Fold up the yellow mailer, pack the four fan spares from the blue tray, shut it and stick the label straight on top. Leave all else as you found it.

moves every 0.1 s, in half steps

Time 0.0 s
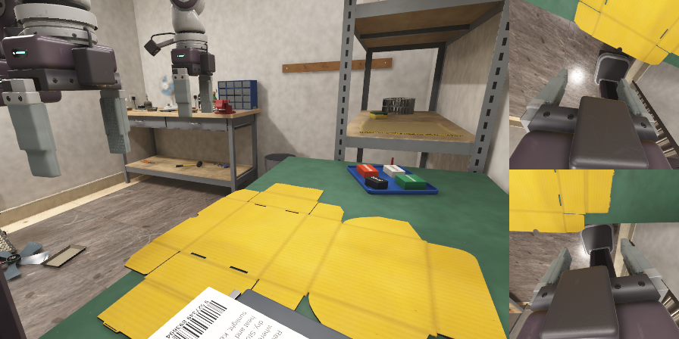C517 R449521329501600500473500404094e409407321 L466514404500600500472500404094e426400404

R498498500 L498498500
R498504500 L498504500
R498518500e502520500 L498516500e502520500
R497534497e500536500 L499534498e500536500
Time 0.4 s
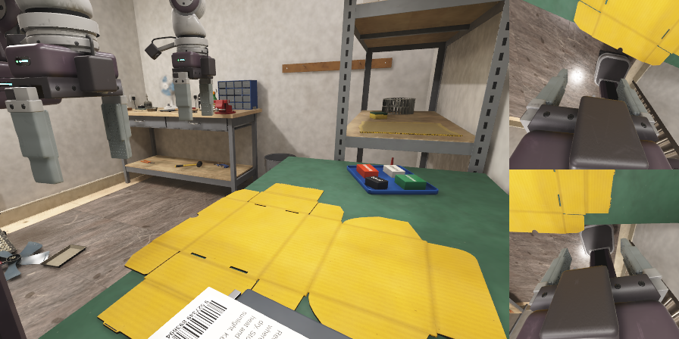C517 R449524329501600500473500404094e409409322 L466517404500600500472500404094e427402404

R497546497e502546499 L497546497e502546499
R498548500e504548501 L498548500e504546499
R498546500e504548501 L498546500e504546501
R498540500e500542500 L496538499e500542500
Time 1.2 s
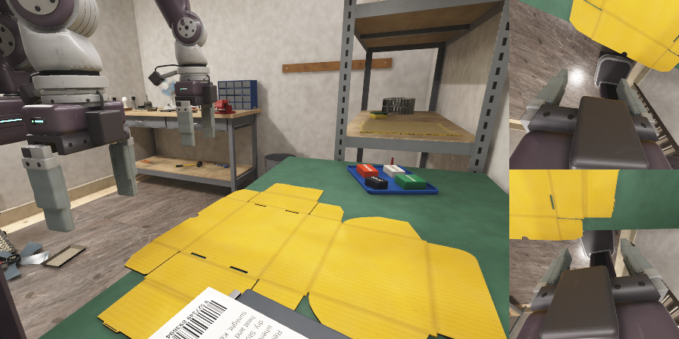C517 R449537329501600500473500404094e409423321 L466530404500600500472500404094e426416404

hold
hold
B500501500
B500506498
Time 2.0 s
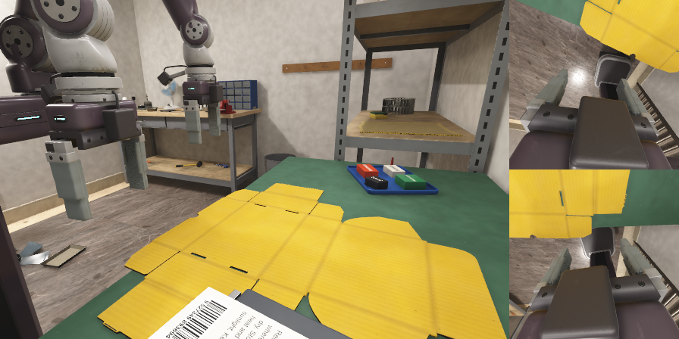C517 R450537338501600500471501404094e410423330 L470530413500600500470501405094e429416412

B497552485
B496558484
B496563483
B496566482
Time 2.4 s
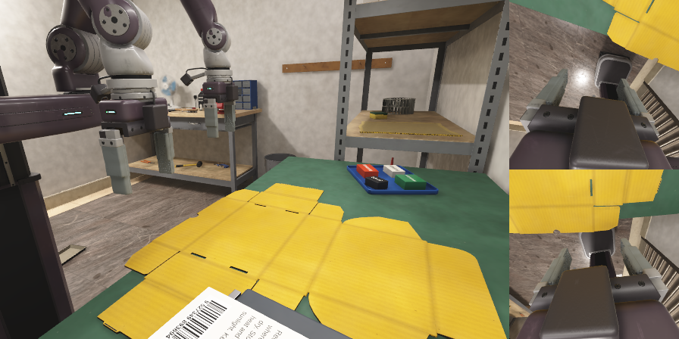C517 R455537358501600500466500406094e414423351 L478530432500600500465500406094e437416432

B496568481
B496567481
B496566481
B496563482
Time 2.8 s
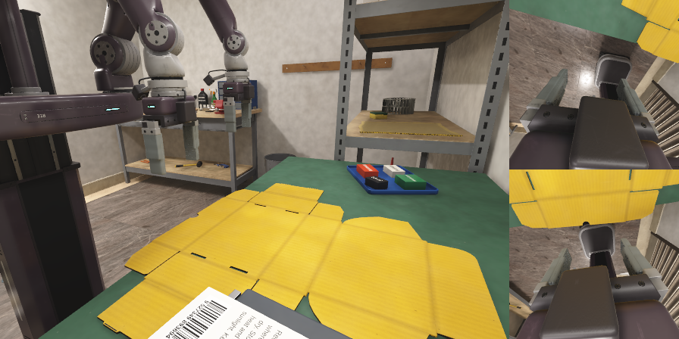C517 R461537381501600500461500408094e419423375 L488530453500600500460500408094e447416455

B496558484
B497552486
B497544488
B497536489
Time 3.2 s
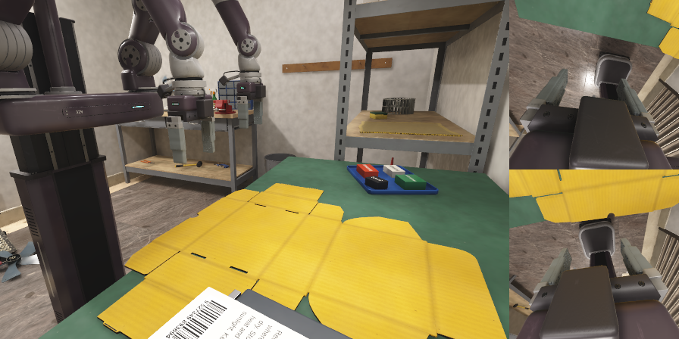C517 R466537397501600500457500410094e425423394 L497530468500600500456500410094e456416473

B498526492
B499516496
hold
hold
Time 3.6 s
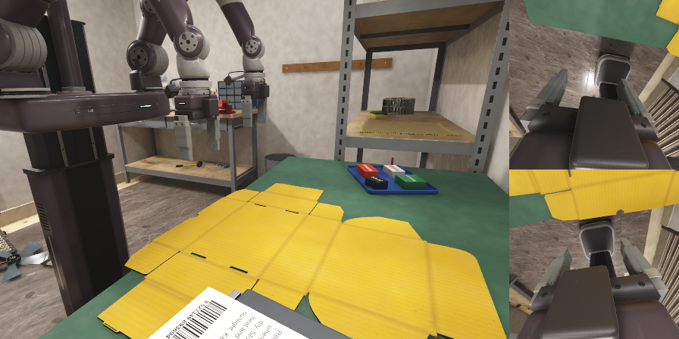C517 R468537401501600500456500410094e427423401 L499530472500600500455500410094e459416479

R498500491500500498460 L500500492500502498460 B500500500
R508508459498504489460 L518510465497508487460
R518516424497508479460 L541522438495514478460
R523522403496510474460 L550528419494518474460
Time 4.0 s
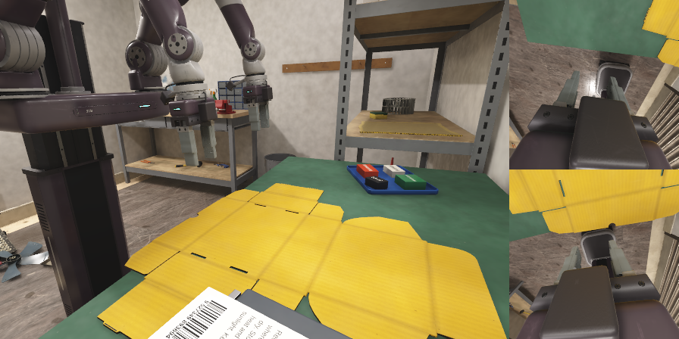C517 R471540390510599499453504412052e427424396 L505534463510599498449503414037e461418475

R523522394494508474460 L550530411492518471460
R521520394491508475463 L551528407488516471478
R519520395489508475500 L551526407488516471500
R521520394485506476500 L550528409487514470500
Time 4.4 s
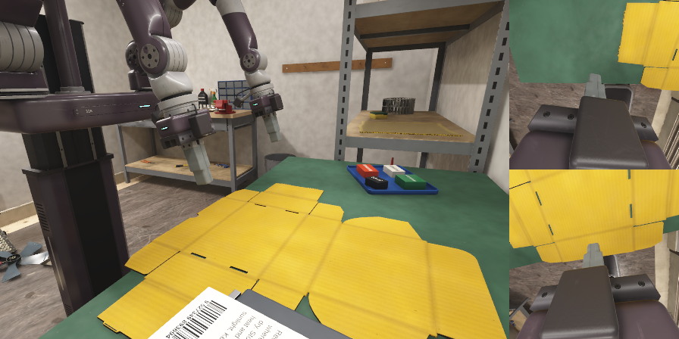C517 R476545368527596492449507414000e427428384 L516540444529595489440509420000e465426466

R521520394483506475500 L550528409487514470500
R519520392483506477500 L551526407484514472500
R518518389482504479500 L547526404483512475500
R518518389480502479500 L545526404479514483500
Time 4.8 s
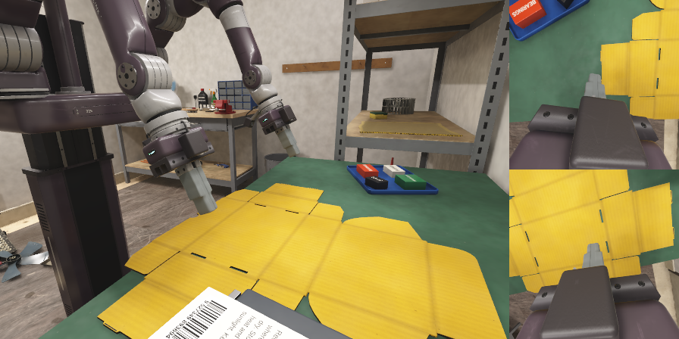C517 R480548349540590481447506415000e428435373 L526545427543587477436512424000e469436457

R519518392480500479500 L544526410476518488500
R519518394482500479500 L532522425479516495500
R520518398482498479500 L524516444482514498500
R520518398482494479500 L519512453485512501500
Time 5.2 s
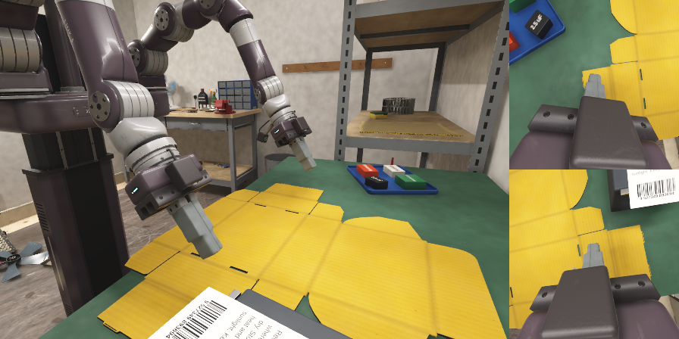C517 R486553323554579470449502414000e427445362 L534551409543580459427504431000e475446452

R517516403484494482500 L519512453485514501500
R508508440490496489500 L527516437481518502500
R503500478 L534522426477520503500
L522516452
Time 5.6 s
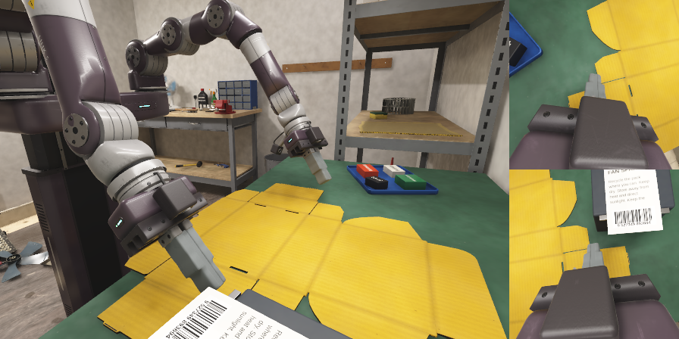C517 R488555313560574468452501412000e426453354 L540555396535575444420494441000e480457450

R500498502 L507504487494504501500
hold
hold
L498498500
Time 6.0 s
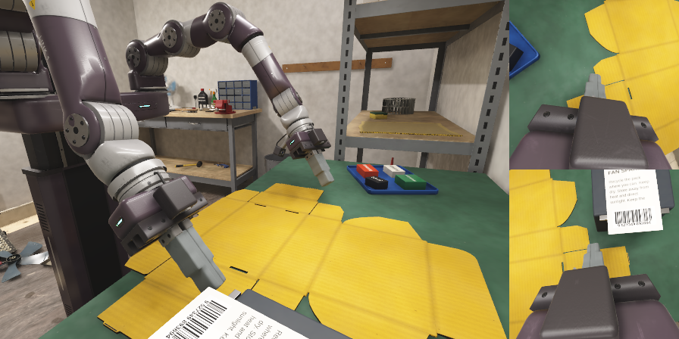C517 R488555313560573467452500412000e426453354 L541555395535574443419493441000e480460450

hold
hold
R499496504
R497496503
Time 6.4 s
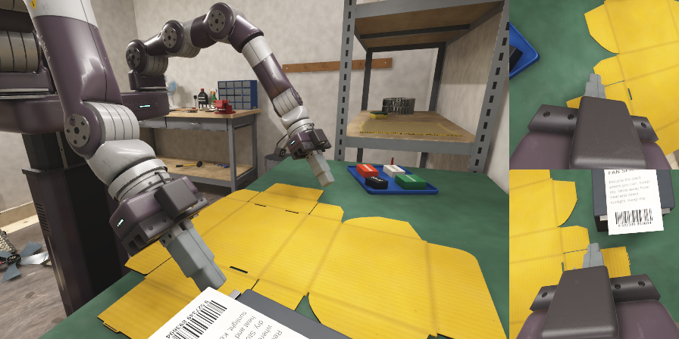C517 R488555313560573467452500412000e426453354 L541555395535574443419493441000e480460450

hold
hold
hold
R512516491 L494518501
R523534481 L490538498
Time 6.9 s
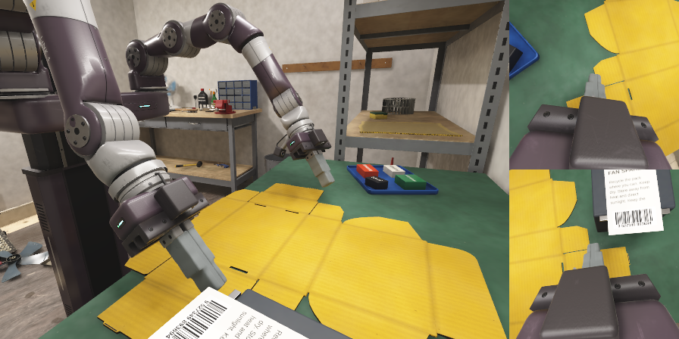C517 R489556312560573467451500413000e426455354 L541556395535574443419493441000e481461450

R525540479 L490540498
R520532484 L494530499
R508524494 L496518501
R500514500 L495512503
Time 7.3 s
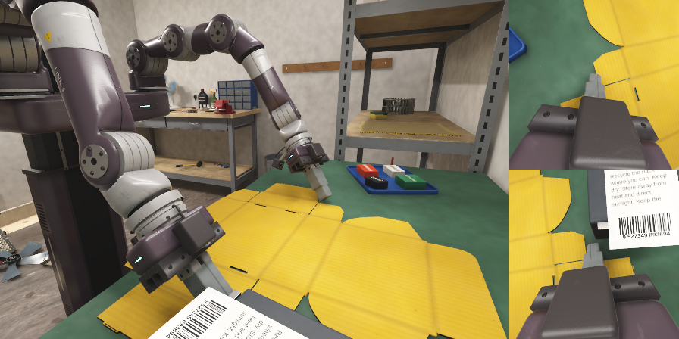C517 R493564308559574468452500412000e428464352 L540564394535575443419493441000e481467449

R498506501 L497504503
hold
L498504501
hold
R497506503 L497504503
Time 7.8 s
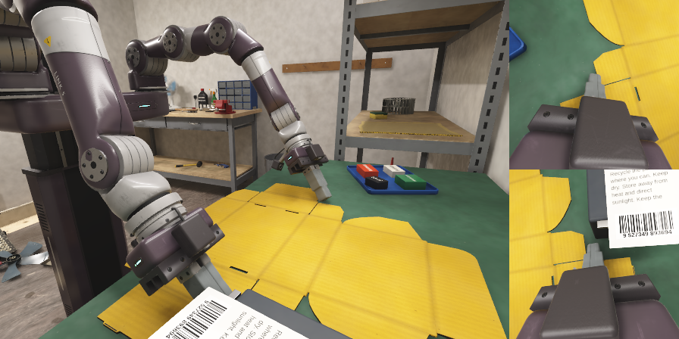C517 R493564309560573467452500412000e428465352 L540564394535574443419493441000e481468449

R493506513500500500500 L491504512
R488506526 L482502524
R485506548501498502500 L474502547
R484506566 L472502565501498502500
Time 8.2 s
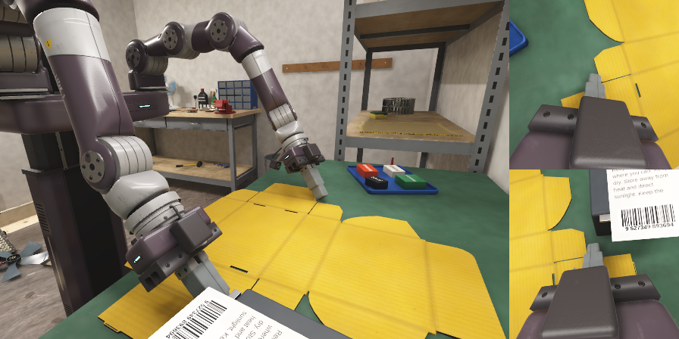C517 R492564311561572466451500413000e428463354 L537564398536574443419493441000e481465451

R490506578503496503500 L474504576501496502500
R494506577503494503500 L478504575
R495506573503494503500 L476506575501496502500
R495506573505494503500 L476506575
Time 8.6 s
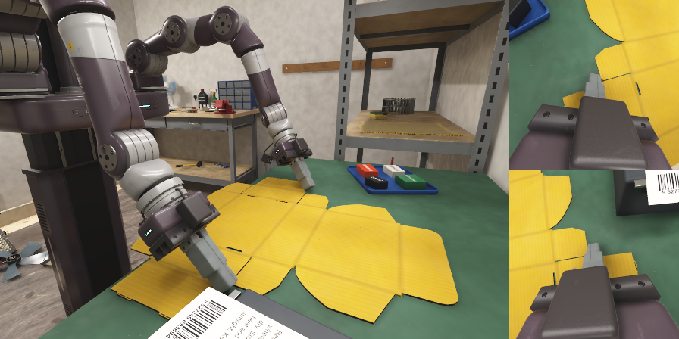C517 R490564325561572467453499412000e431460360 L533564413537574443421493439000e483460458

R495506575503492503500 L476506576502496500500
R496504579 L476506576502494500500
R496504577504492501500e520492529 L476506575501494502500e501496521
R497504573506492501500 L477506571501494502500
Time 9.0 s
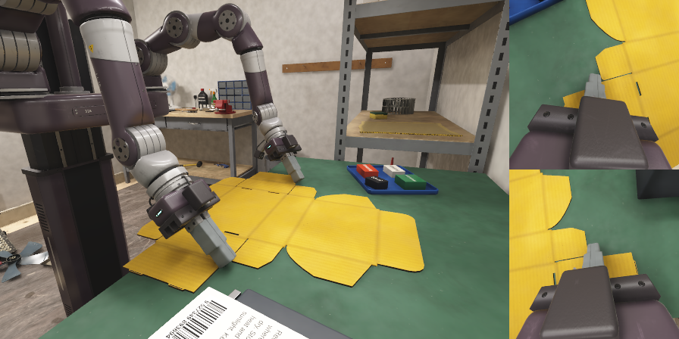C517 R489564339562572468456498410000e434457367 L529564428540574445423493436000e484456467

R497504557506492501500 L483506556
R497504540 L485506539501498502500
R498504526 L491504522
hold
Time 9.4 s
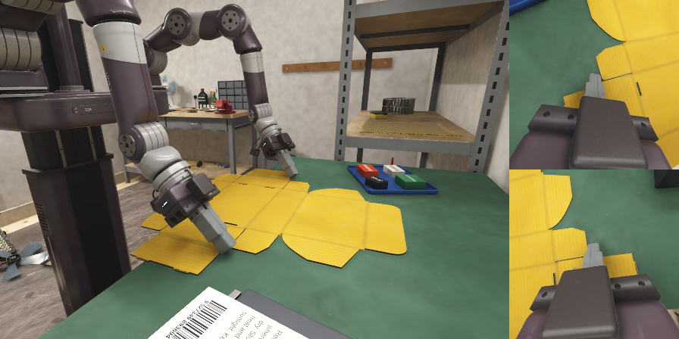C517 R488564346562572471458499409000e436456371 L527564437541574446425493434000e485455473

hold
L496504501
R500502508 L491500502
R500486508502496500500 L466480504
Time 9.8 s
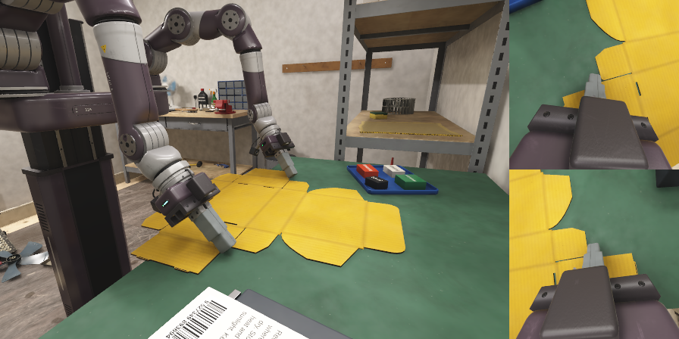C517 R488564347562573472459499409000e436456371 L525564437540574446425493434000e485455473

R504470511501494502500 L436460503501502504500
R507470512499486506500 L408462499501502506500
R511484515496476509500 L386482494500504508500
R517494516493468511500 L381494488502506509500
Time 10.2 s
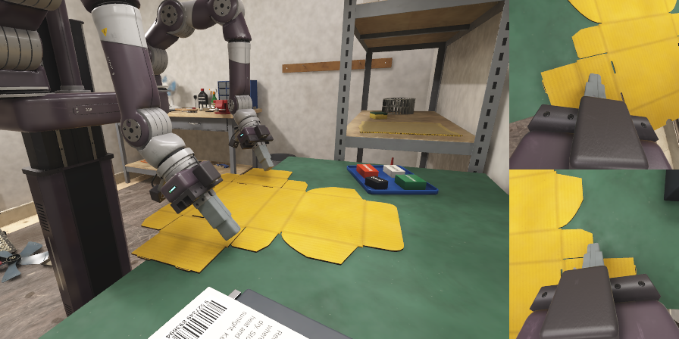C517 R490560350562575478471496404000e435451372 L506558437536576446424490436000e480446471

R520500519493466513500 L382496487502506509500
R520500521495466513500 L381496488502508509500
R517500523495464511500 L379494490502512509500
R515500522493464511500 L379494490503514507500
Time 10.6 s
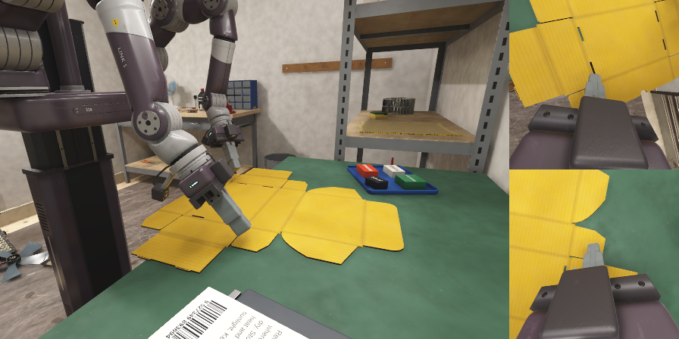C517 R495560354559580490497489401000e435450371 L481557435528579446421487440000e474444465

R517500523494466509500 L381496492503516507500
R518498521494466507500 L392506495501516506500
R518500521496466507500 L406518498501516506500
R518500521496464507500e505504497 L433538505e515568462
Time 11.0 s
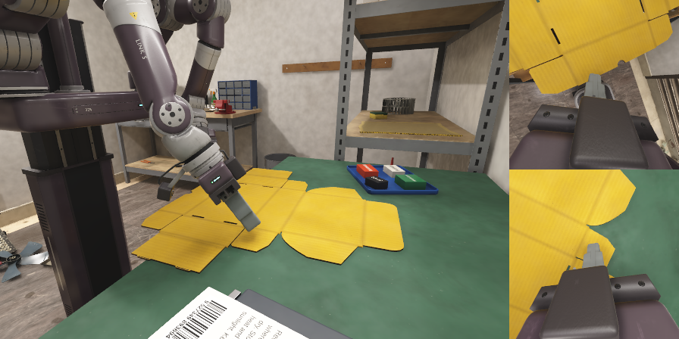C517 R498560358556583499520486403000e437451371 L462559434520581445416485448000e470447456

R517500523494464507500 L459556509500504500500
R518500521495464505500 L489566504499500498500
R517500523497464505500 L509568496497500493500
R517498523497464505500 L526562486496500481500
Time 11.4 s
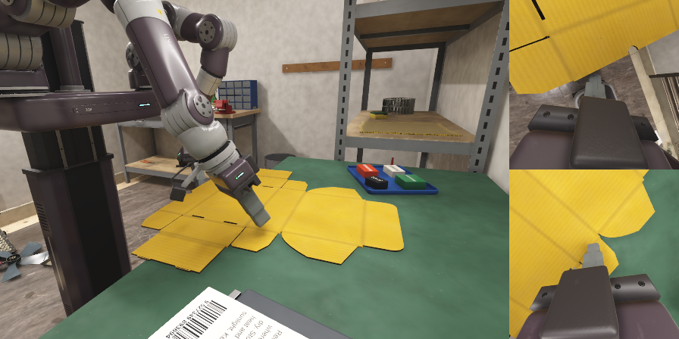C517 R503561363549586512548484414000e439453371 L459574434522580444415488450000e474466452

R515500522497466503500 L531548481494498472500
R515500522498466501500 L522526487497498479500
R515498522498466501500
R515498522500466502500
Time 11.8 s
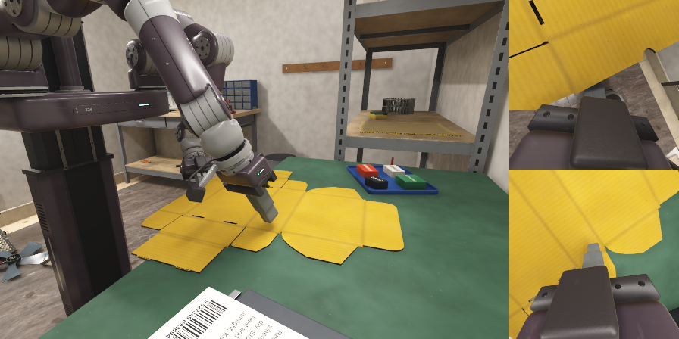C517 R507561368543587522568484429000e441456372 L463579431531575442414497449000e471476448

R515500522500466502500
R518500521500464500500
R518498521500466498500
R516498520500468498500
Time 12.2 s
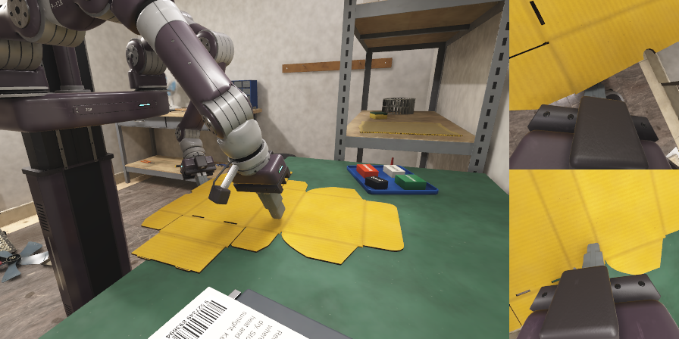C517 R511561371537588531583484446000e443462372 L463579431531575442414497449000e471476448

R514498520500468498500
R514500518500470498500
R512506517502474499500
R508516510502486499500
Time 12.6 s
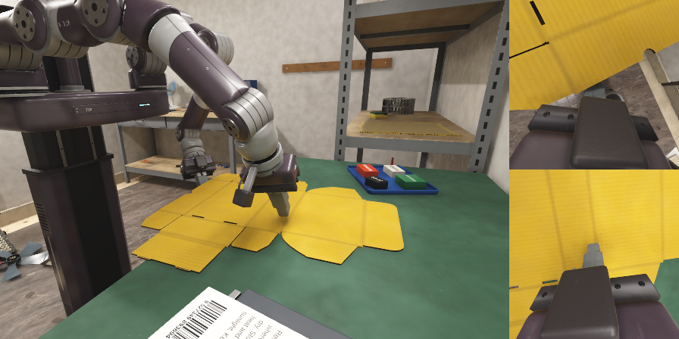C517 R514562375530587539592484465000e444471373 L463579431531575442414497449000e471476448

R501522504500496498500
R498514501
R498504501500500498500
hold
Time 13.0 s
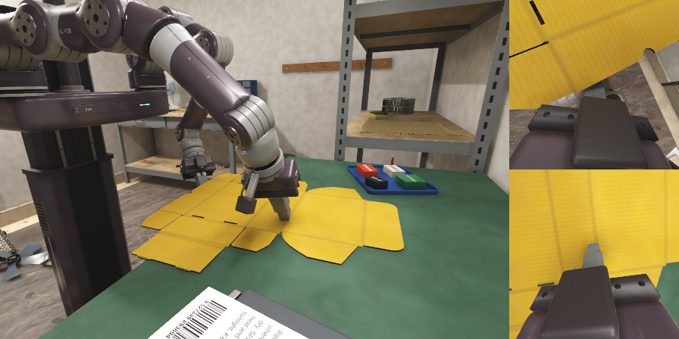C517 R514564376530587540593483467000e444474373 L463579431531575442414497449000e471476448

hold
L500460500
L502420499
L505398497
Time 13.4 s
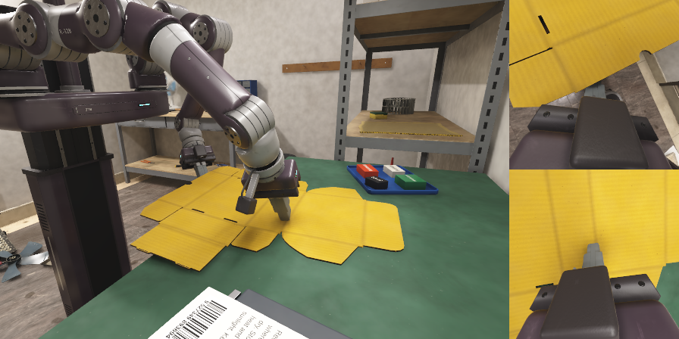C517 R515564376530587540593483467000e444475373 L463569431531575442414497449000e471467448

L508392494500500502500
L519390490
L532392485
L544396480
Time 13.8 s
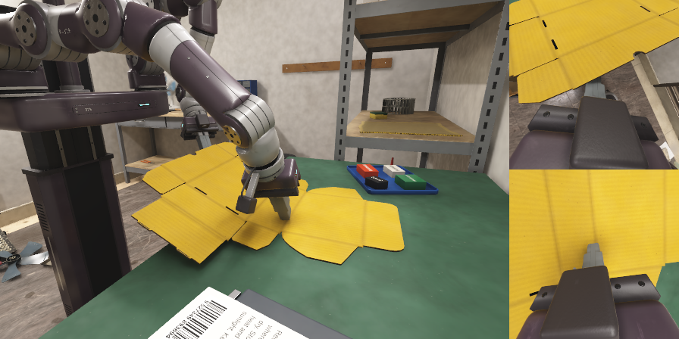C517 R515564376530587540593483467000e444475372 L467546429531576442414496449000e466439453

L554402474e437380551
L565408468500500502500e434398552
L571418468499500504500
L581424464501500504500
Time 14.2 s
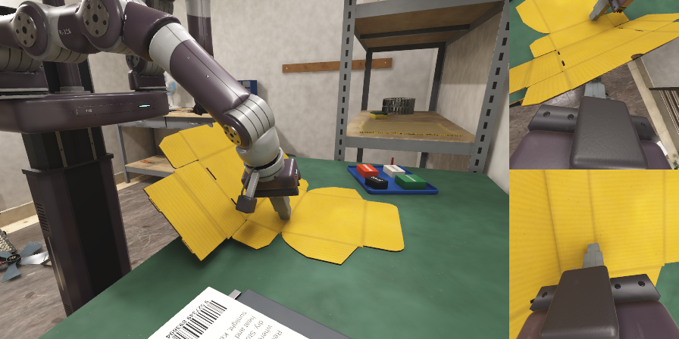C517 R515564376530587540593482467000e444475372 L481528423529576442414494449000e454418462

L581436464501500504500
L557458475501500504500
hold
L477514511499500498500
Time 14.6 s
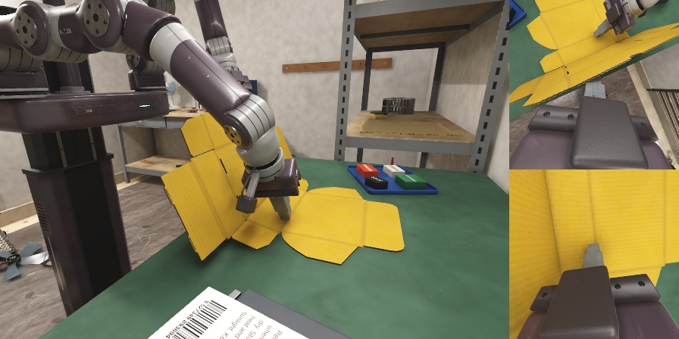C517 R515564376530587540593483467000e444474373 L490521418527577443414492449000e452413465

L438540527497500493500
L422560533
L424570535499500496500
L426578534501500496500
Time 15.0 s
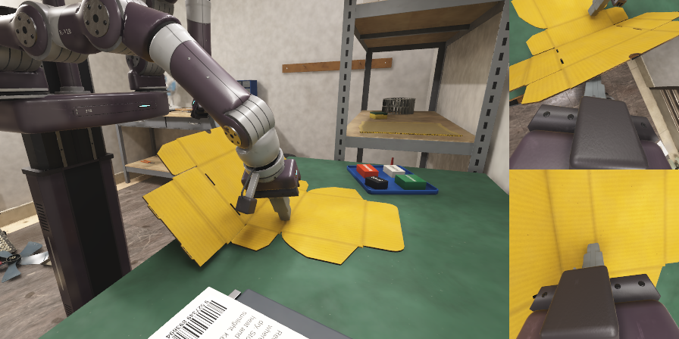C517 R515564376530587540593483467000e444475373 L475535425530576442414495449000e455420461

R495502503 L432574535
R490484508500502502500 L440538545498496500500
R480466514501504502500 L452490556495492503500
R470458522505514503500 L484448558492482506500e476452568
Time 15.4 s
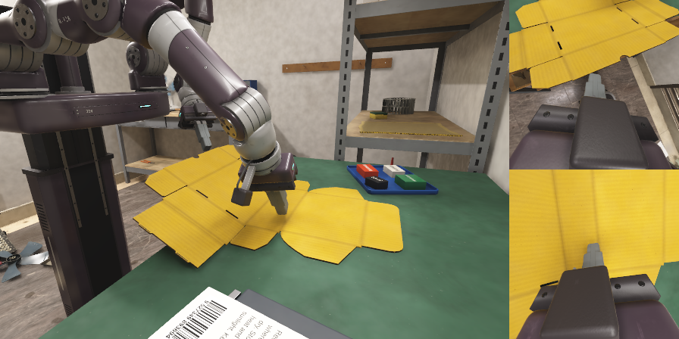C517 R512560377530587540592484465000e444469373 L464540435532575442417493445000e461431460

R459468527506524508500 L519426550490474508500e442420589
R450476529508532510500 L548432540488470509500e440428580
R448480529510534511500 L567454530488470509500e464456557
R450484529512534511500 L586482520488472509500e503490531
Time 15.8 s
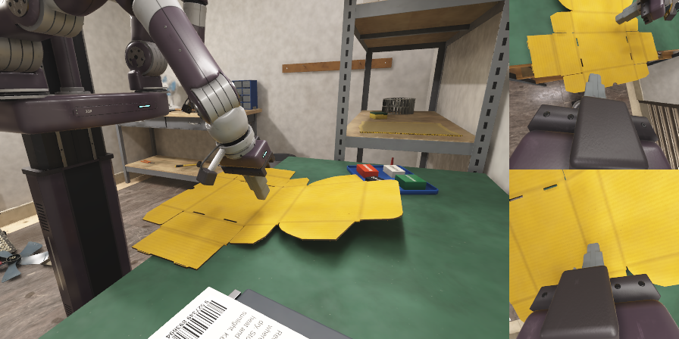C517 R502555384534586538582493443000e442454376 L475528443540572443431483430000e451418476

R452486530514532511500 L598506513488472509500e535514517
R451484532514532511500 L605518508488474509500e551528510
R451482532514534511500 L605520508486476507500e553534509
R454488530514532510500 L602520510486480507500e553538509
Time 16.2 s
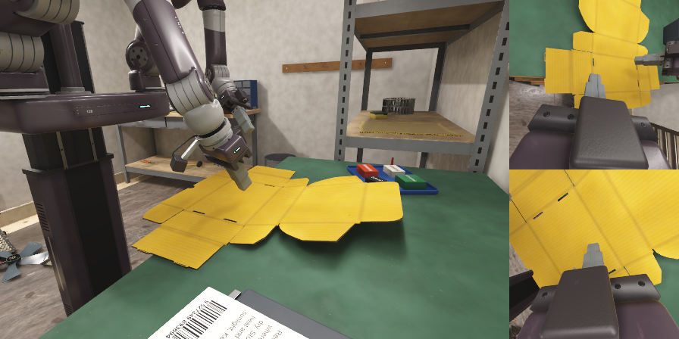C517 R494552389536586537568504426000e438444378 L495531445544570444444472422000e460423480

R459496525514532510500 L603520508486480507500e553540509
R472512516513534507500e499494504 L602524502486482507500e550544506
R484524508514534503500e508514500 L598526494486486507500
R489534504514534501500e510526492 L593532481488492505500
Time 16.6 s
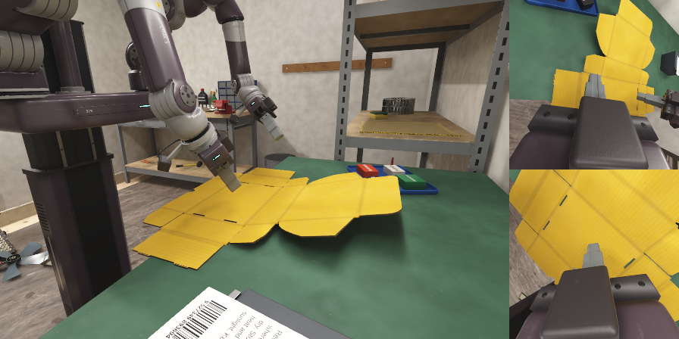C517 R488556393542583536544516412000e438443379 L519537445547566441456459420000e471432481

R491534502515534499500 L588538465488496505500
R494534501515534497500 L582540456486498507500
R496530501512534493500 L579542451486498507500
R497524503504532491500 L578544449486500507500
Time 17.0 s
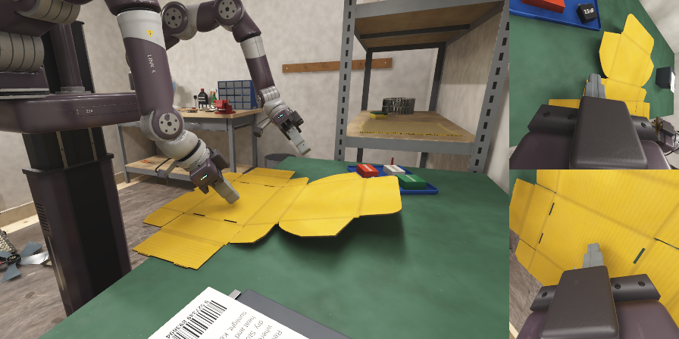C517 R487562393552579533524523406000e440450379 L535546437544563436460451423000e481447478

R501516506496530491527 L578542449486500507500
R505508512490530491500 L580542449486498507500
R507508516485530492540 L573540453488498507500
R509512514481530492520 L548528470
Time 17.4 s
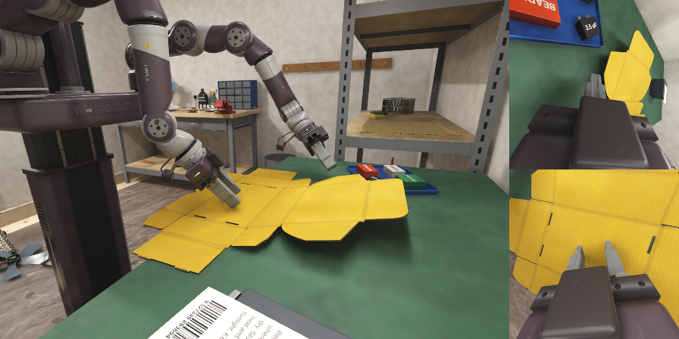C517 R488563396564576512502514401043e442451388 L553556426540559430463440429000e488466474

R509514512484530490521 L520510484
R510514517486530489500
R508514516488530489517
R509512523491528486500
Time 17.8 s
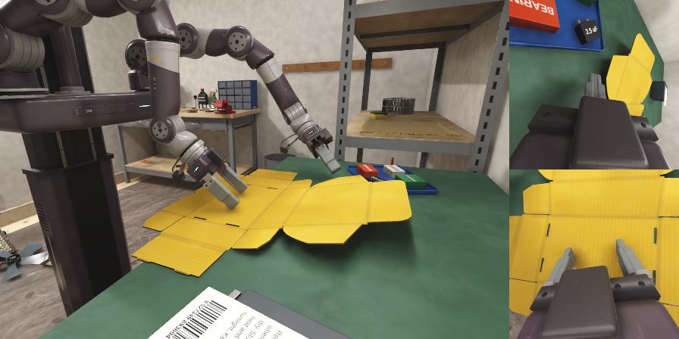C517 R490563398571569486480501402079e444454404 L555556425540559430464440429000e488469474

R508510518493530484515 L498498500
R506508518493530484500
R505508515493530484500
R502510511496518491500
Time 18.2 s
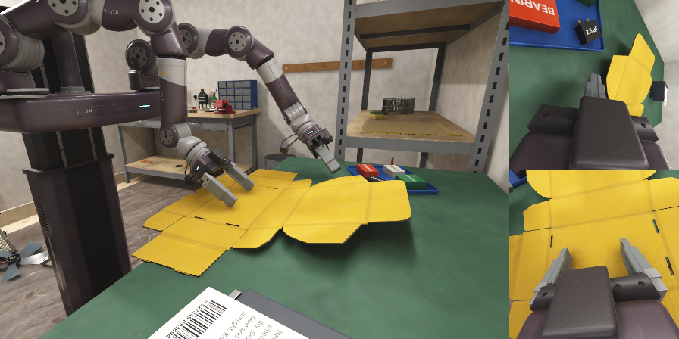C517 R492563402575558468460500408094e443461418 L555556425540559430464440429000e488469474

hold
hold
R496510499501500504500
hold
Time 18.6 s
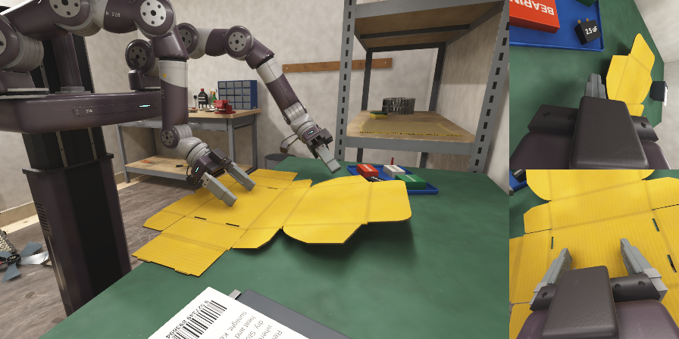C517 R492563402575557466459500409094e443462421 L554556425540559430463440429000e488469474

hold
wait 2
L499496498
hold
hold
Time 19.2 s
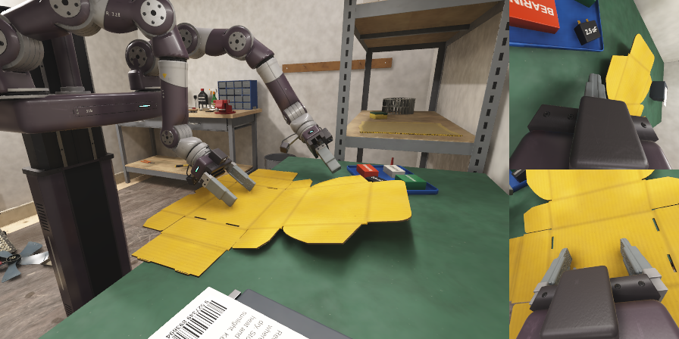C517 R492563402575557467459500409094e443462421 L555556425540559430463440429000e488469474

hold
R498512500 L507514477500502500500
R498516500 L516528457
L516530450500502500500
